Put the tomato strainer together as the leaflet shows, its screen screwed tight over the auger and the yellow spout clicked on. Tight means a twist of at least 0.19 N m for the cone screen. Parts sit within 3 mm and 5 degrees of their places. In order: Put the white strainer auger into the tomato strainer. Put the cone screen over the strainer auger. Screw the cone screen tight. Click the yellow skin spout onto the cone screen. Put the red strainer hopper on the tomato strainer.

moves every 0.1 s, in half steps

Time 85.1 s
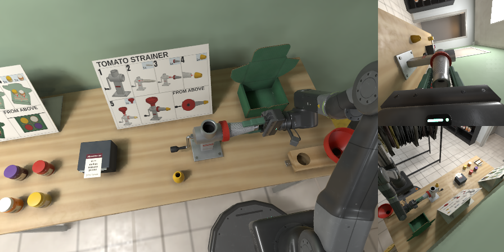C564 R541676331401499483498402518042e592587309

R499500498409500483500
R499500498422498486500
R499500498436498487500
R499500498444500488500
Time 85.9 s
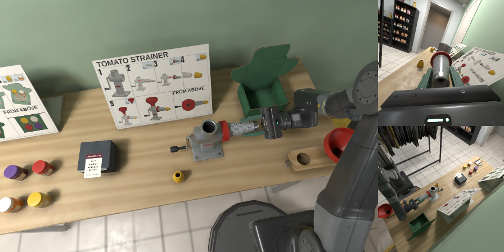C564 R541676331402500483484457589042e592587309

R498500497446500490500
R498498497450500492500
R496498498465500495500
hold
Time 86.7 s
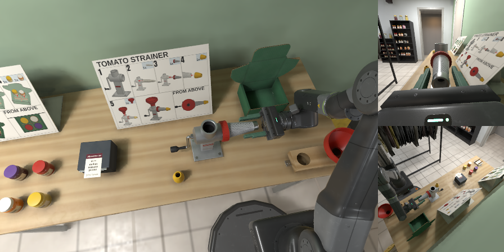C564 R541676331402499483483490598064e592587309

hold
hold
hold
R517500502
R537500504502500499500
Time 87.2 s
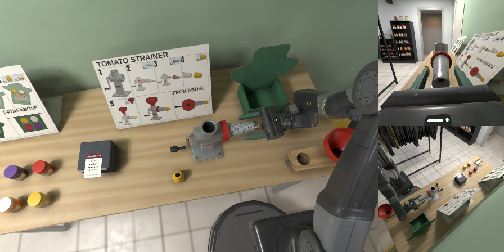C564 R542676331402499483483491598065e593587309

R551496506503500498500
R553492506505498496500
R544488503508498491500
R528482500512498486500
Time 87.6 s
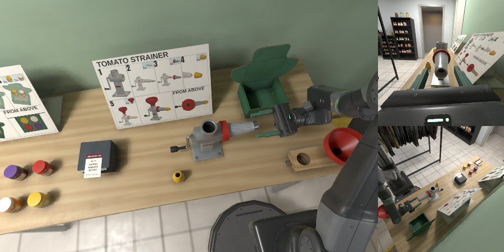C564 R553674333402504482482488598065e599586307

R509474495518496481500
R493468491523494477500
R479464486523494474500
R471460482523494471500
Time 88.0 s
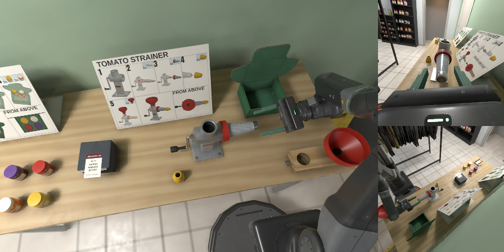C564 R552668332405523481475476594065e594575293

R464458480523494471500
R460458478522494473503
R453460476520494471500
R448462473519494469500
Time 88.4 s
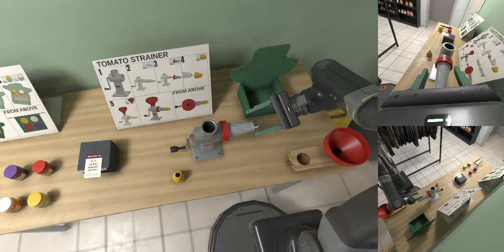C564 R543659327413547482465468588068e586564272

R439468469519492469500
R435476467519492469500
R431484465519492469500
R430492464516492469500
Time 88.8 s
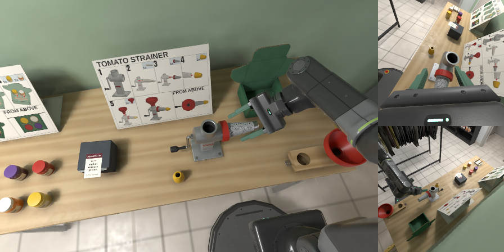C564 R529654320428568486451466580068e581559253

R426502462516492469500
R423512461516492469500
R425522460513490469500
R425534460513490469500
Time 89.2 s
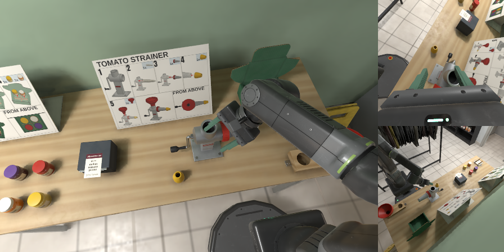C564 R512656312448585490438471573068e578558246

R426544462513488469500
R429552462512488470500
R434564466509488470500
R441572468509486470500
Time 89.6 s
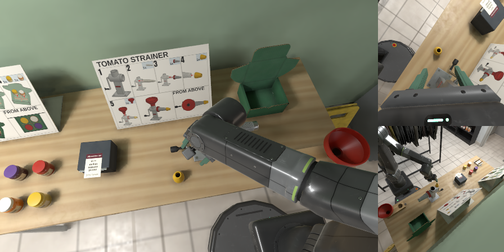C564 R496668304471596494426481564068e565560250

R448578470510486471500
R456582474509486473500
R465584479507486477500
R475580484505488481500
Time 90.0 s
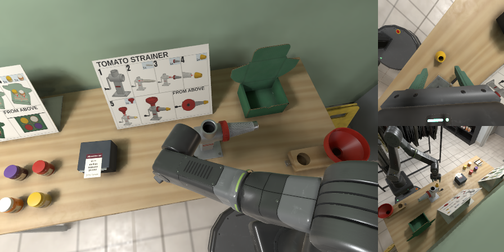C564 R486687298493600499416494554068e545567254

R487564490504492486500
R493546495502496493500
R498528497500498497500
R499512498
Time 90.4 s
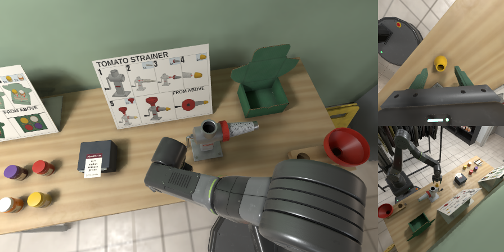C564 R483698296500600500414500551068e534573257

R502502499
hold
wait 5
R503500500
hold
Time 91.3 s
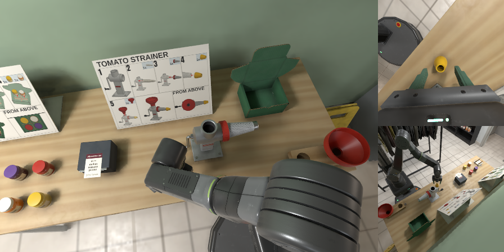C564 R483698296500600500414500551068e534573257

hold
hold
R502508499
R502520499
R503530500
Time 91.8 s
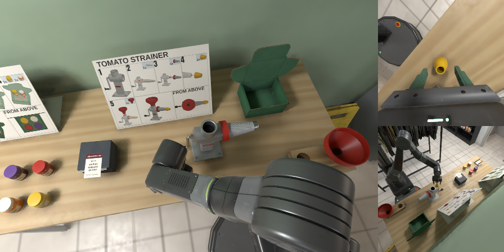C564 R483701296500600500414500551068e533574257

R503534500
R503536500
R502536499
R503530498
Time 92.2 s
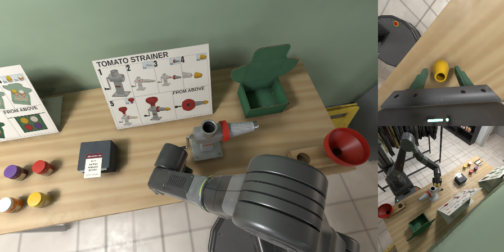C564 R483710296500600500414500551068e528577260

R502522499
R502514499
R502506499
hold
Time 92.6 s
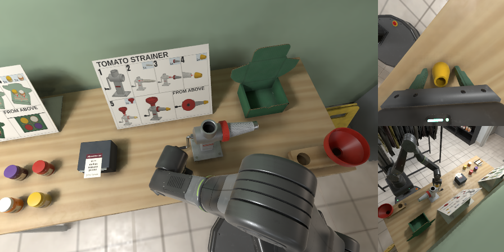C564 R483712296500600500414500551068e525579260

hold
R503498500500500500460
R503498500500500500460
R500500500500500500460
hold
R502498499500498500460
R503498500500498500460
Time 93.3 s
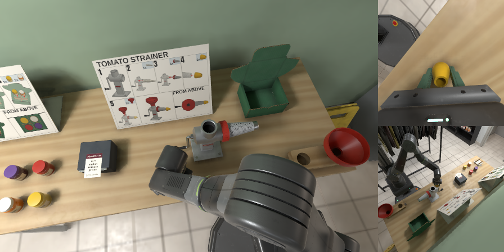C564 R483713296500600500414500550043e525579261

R503498500500500500490
R502498499500502500490
R502498499500500500490
hold
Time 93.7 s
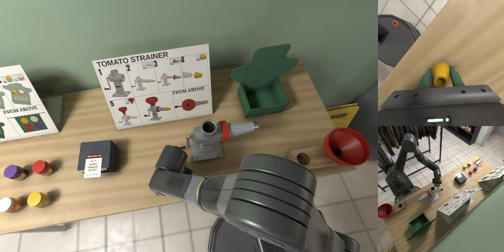C564 R483712296500600500414500550043e525579261

hold
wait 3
R506480501500500503500
R511460501501496504500
R524442501503492510500
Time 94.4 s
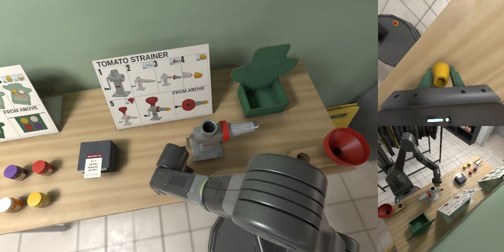C564 R484708297499600500413499549043e529577260

R535432503502488516500
R549426507503484520500
R559428509503482523500
R568432512504482525500
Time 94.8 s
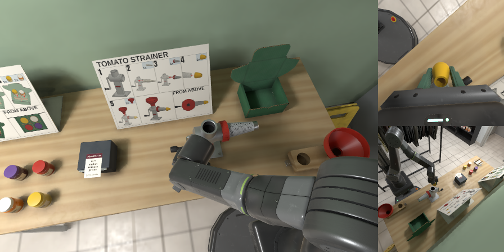C564 R494693298483599502409484539043e549566255

R577438513503484526500
R580442513502486524500
R582446516502486524500
R585450519500486526500
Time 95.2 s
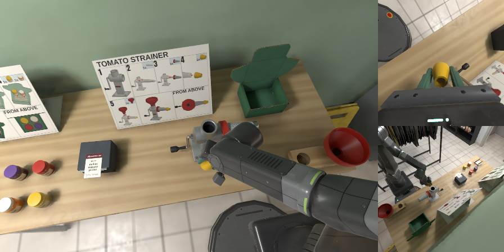C564 R512680301464593501410465528043e571559247

R586454521500486526500
R586460524500488526500
R587464525498488527500
R588468530498488530500
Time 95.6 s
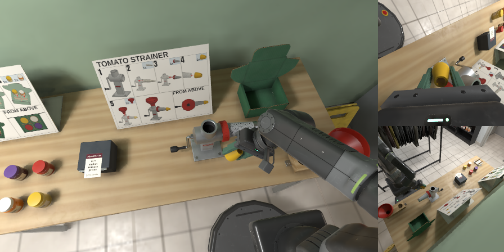C564 R531671306445584497418447519043e582558242

R586474534497490531500
R583482536497490531500
R580488539498490532500
R571494541496492534500
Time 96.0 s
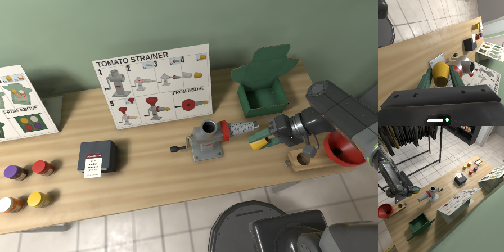C564 R549666314427568491432428515043e585559254

R564502541495494535500
R554510542495494535500
R544514539497494535500
R532518536497496535500
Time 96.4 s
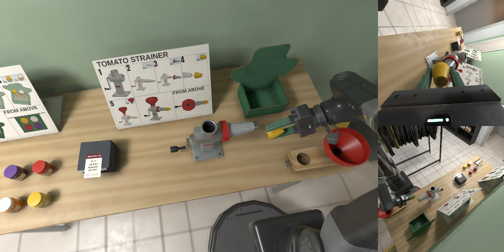C564 R561667323412545485453413514043e594566277

R520520535496498534500
R511522532497498535500
R502522529497500535500
R490520523496500534500
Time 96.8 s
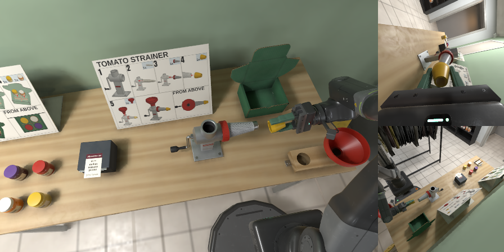C564 R564672331403519483478404516043e602579297

R482518517498500530500
R480514511499500521500
R481508505500500516500
R486504501499500508500
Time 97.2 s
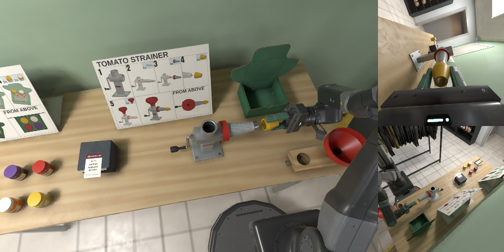C564 R561675334401502483495402517043e604588308

R492502499498502504500
hold
hold
hold
hold
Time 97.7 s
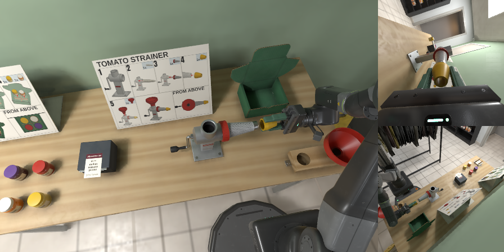C564 R560676334401500484497402518043e604589309

R496498498
R495498497
hold
hold
hold
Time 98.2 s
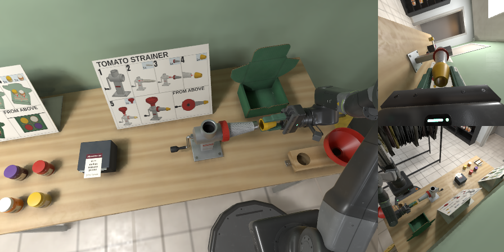C564 R559676334401500484497402518043e604589309

R493500498503500500500
R485500497
R479500493
R479498493502500499500
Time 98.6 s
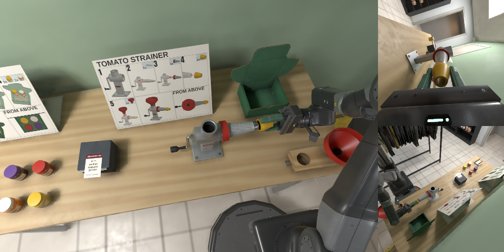C564 R556676334401500484498401517043e602589309

R478498495
R476500496
R478500495
R479500493
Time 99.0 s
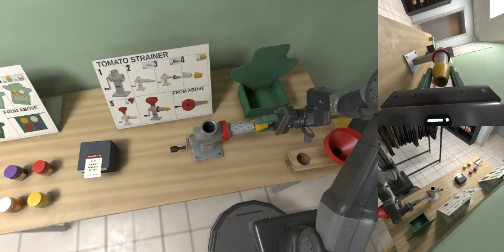C564 R552676333401500484497401516043e599588309

R481500495
R475500494
R475500494
R477500493
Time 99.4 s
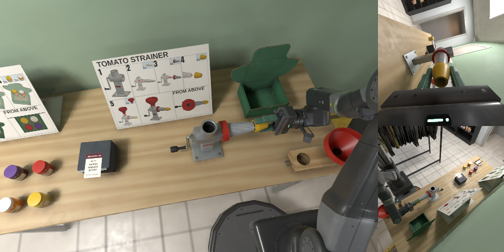C564 R551676333401500484498401516043e599588309

R478500495
hold
hold
hold
R491500495
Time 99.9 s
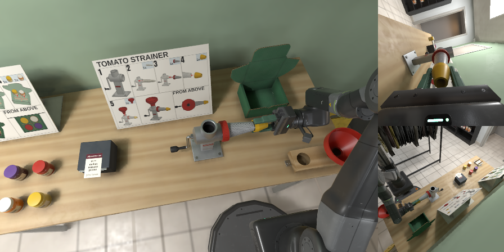C564 R551676333401500484497401516043e598588309

R500500497
R503500498
R506500498
hold
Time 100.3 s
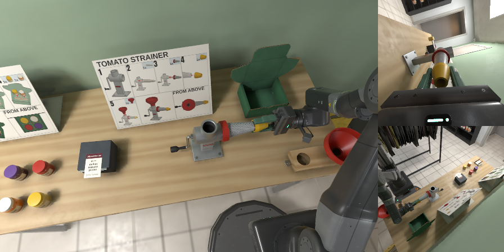C564 R551676333401500484497401516043e599588309

hold
R506500498499500498522
hold
hold
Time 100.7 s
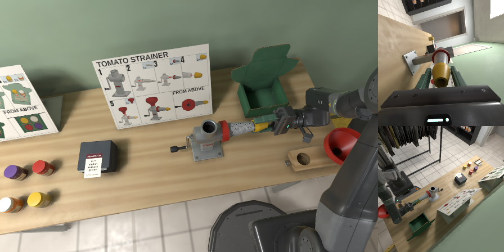C564 R551676333401500484497401516060e599588309

hold
hold
hold
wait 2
R517500502
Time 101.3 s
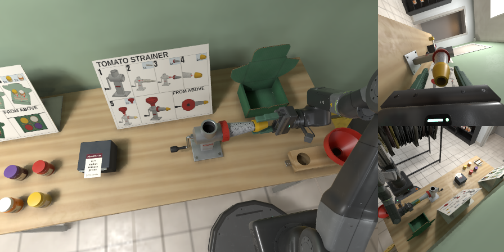C564 R552676333401501484497401516065e599588309

R538500506
R557498508
R570496508502498496500
R579492506503498490500
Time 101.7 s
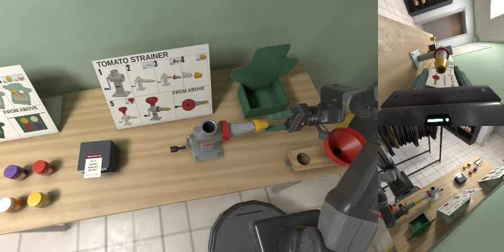C564 R566675335401503483494401516065e606589308

R583488505503498482494
R580482500507498474500
R576476496508496468487
R569472491508496465500
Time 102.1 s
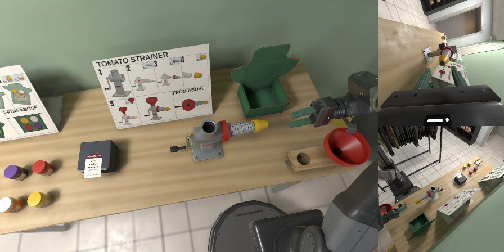C564 R584671335405524482474404511052e611583299

R566470486510496464493
R559472481511496463500
R551474477508496463493
R546476474508496463500
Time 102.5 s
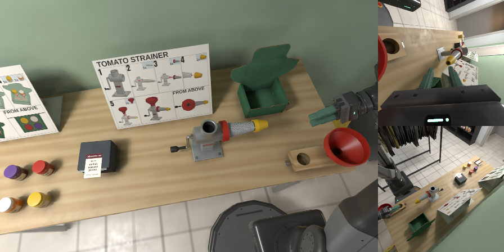C564 R597665332415550482448414503038e609573286

R542480472511496463495
R535486470510496464500
R532490469510496464500
R528496470508496463500
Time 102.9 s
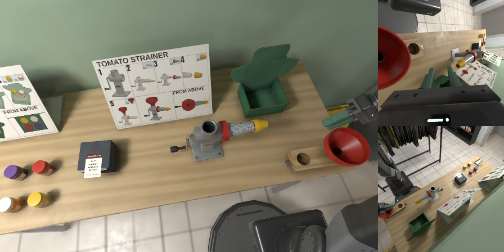C564 R606663325433573485427432496033e603566273

R523500468508496463500
R521506468510496464500
R518512471510496464497
R514516473508496463500
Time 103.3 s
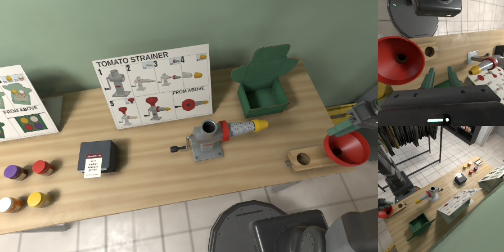C564 R610665319456589489411455490033e596561261

R514520476508498463500
R513526477510498461500
R509530480510496464500
R508536481508496465500
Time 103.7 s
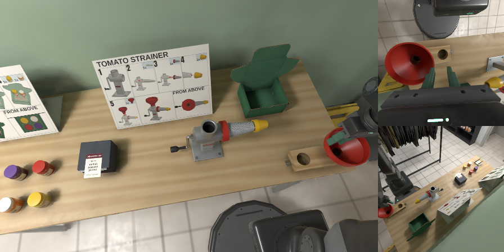C564 R613671314483598495403482485030e590559251

R507540487508498468500
R505538491507498477500
R503532495505498483500
R502522496503500490500
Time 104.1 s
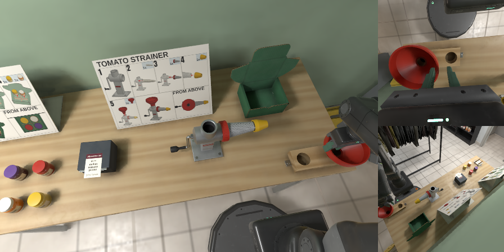C564 R614679313499600499401499483030e588558250

R499510498
R499504498
hold
hold
hold
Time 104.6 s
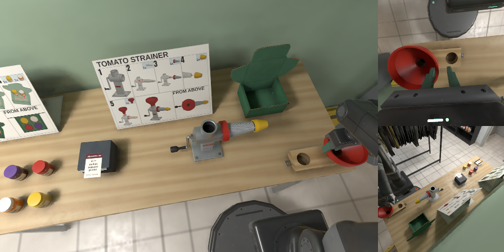C564 R614680312500600499401500484030e588558250

R504506502
R507514502502500499500
R508522504
R507524502
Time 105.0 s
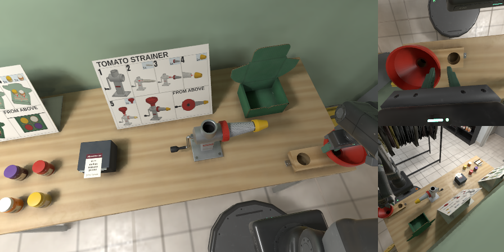C564 R616684313500600500401500484030e589559253

R504522502
R502520499
R502512499
R500506500
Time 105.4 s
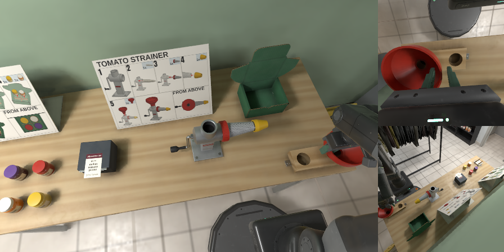C564 R616687313500600500401500484030e590560258

hold
hold
hold
R499498498500500500470
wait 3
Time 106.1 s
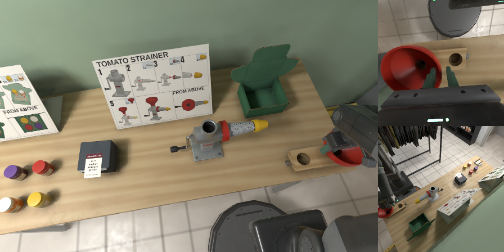C564 R616687313500600500401500484015e590560258

hold
hold
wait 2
R500482500
R499462498
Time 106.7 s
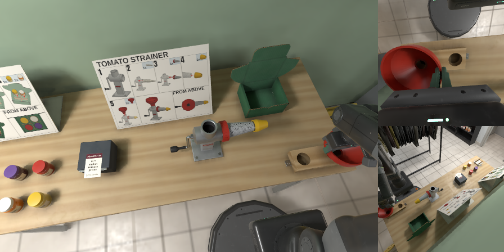C564 R616686314500600500401500484004e589560257

R496442498
R490428500
R480418503
R468412505
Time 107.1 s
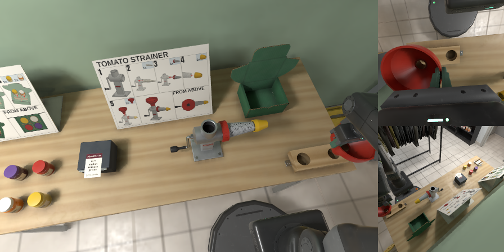C564 R614671314500600500401500484004e587558244

R455412505
R444414506
R434420507
R427424507
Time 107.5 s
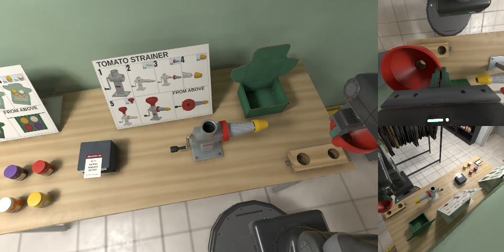C564 R602652315500600500401500484004e586557232

R422430508
R418436509
R411444510
R408450510
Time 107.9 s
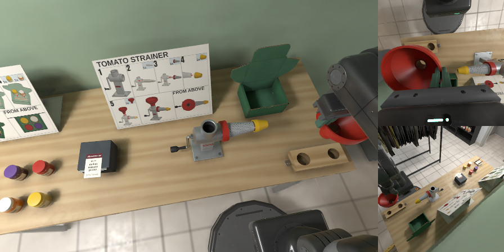C564 R584638317501600500401501484004e587558227

R405456509
R401462510
R398468510501498502500
R397474508
